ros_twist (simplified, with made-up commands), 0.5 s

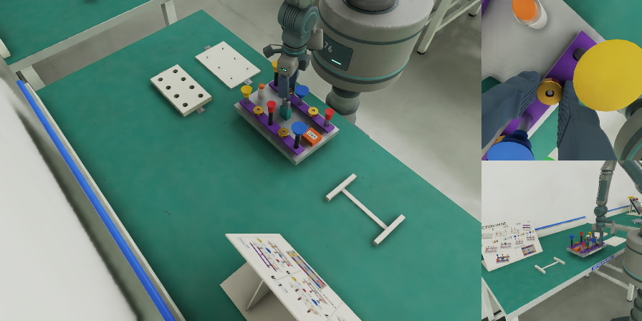R 382 33 895, -1 -1 -100, -92 -38 1, 27. Base. Camera 941 549 1652, -31 -45 -84, -79 61 -3

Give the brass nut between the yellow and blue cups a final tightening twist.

twist: {linear: {x: -0.001, y: 0.002, z: 0.000}, angular: {x: 0.00, y: 0.00, z: -0.10}}
gripper: {position: 0.018}
cmd_vel: {linear: {x: 0.000, y: 0.000}, angular: {z: 0.000}}
